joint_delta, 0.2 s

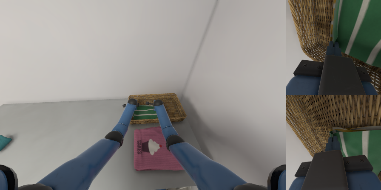R joints -9 35 57 -8 -58 103, 763 -128 855, 59 -2 -81, -81 3 -59, 4. L joints -13 39 51 -7 -55 -77, 770 77 857, 58 -3 -81, -81 3 -58, 4. Torso joints 668. Base. Head 0 42. Camera 114 0 1601, 74 0 -67, 0 -100 0

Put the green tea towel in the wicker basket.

R500501498499501501502 L500500499500500499496 B500500500 E500501
